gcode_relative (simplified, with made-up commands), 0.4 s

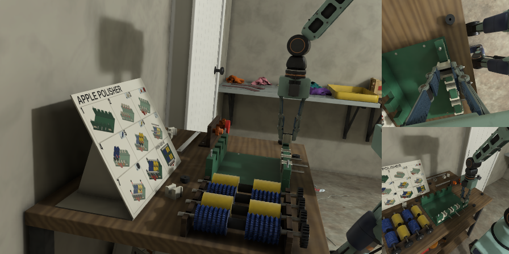R 364 -68 120, -1 0 -100, -100 0 1, 28. Base. Camera 422 1154 400, 21 -95 -23, -97 -23 7

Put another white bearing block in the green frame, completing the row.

G91 G1 X0.2 Y0.7 Z-2.7 A0.1 B-0.1 C0.2 S19.6
